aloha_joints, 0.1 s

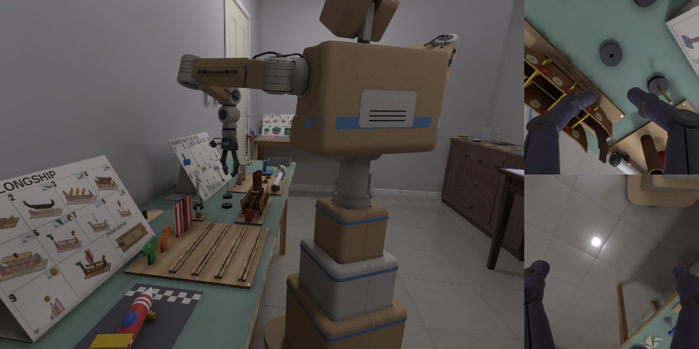R joints 145 52 -132 127 -75 27 67, 307 -352 314, 0 0 -100, 0 100 0, 126, tips 0 -74 146, 0 74 147. L joints 99 52 -116 111 -71 -2 -11, 341 352 139, -2 0 -100, 93 37 -1, 32, tips 0 25 146, 0 -24 146. Torso joints 533. Base. Camera -770 597 423, 92 -32 -25, -32 -95 2
[1.725, 0.915, -2.016, 1.938, -1.238, -0.028, -0.196, 0.25, 0.000, 0.025, 0.146, 0.000, -0.024, 0.146, 2.531, 0.905, -2.295, 2.219, -1.306, 0.466, 1.172, 1.00, 0.000, -0.074, 0.146, 0.000, 0.074, 0.147, 0.533, 0.000, 0.000, 0.000]

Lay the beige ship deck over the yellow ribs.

[1.767, 1.083, -2.029, 1.926, -1.271, -0.021, -0.321, 0.26, 0.000, 0.025, 0.146, 0.000, -0.025, 0.146, 2.531, 0.904, -2.295, 2.219, -1.306, 0.466, 1.173, 1.00, 0.000, -0.074, 0.146, 0.000, 0.074, 0.147, 0.533, 0.000, 0.000, -0.001]
